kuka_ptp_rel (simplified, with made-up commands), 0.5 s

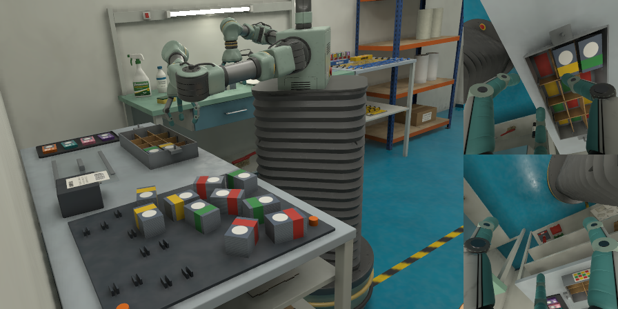R joints 100 48 -82 126 -117 121 134, 384 -204 199, 0 1 -100, 10 100 1, 142, tips 0 -82 147, 71 41 147, -71 41 147. L joints 80 54 -69 117 -139 132 73, 438 276 139, 1 2 -100, 50 87 2, 77, tips 0 47 147, 40 -23 147, -40 -23 147. Torso joints 315. Base. Camera -177 1504 478, 31 -89 -34, -95 -31 -8

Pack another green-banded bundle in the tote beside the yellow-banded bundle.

R: PTP_REL {A1 -0.02, A2 -0.01, A3 -0.05, A4 -0.13, A5 -0.03, A6 -0.03, A7 -0.11}
L: PTP_REL {A1 -4.28, A2 19.46, A3 3.47, A4 7.87, A5 7.05, A6 -6.27, A7 -7.57}
L: GRIP(78.5)
L: SET_middle({middle_x -0.9, middle_y 0.1, middle_z 0.0})
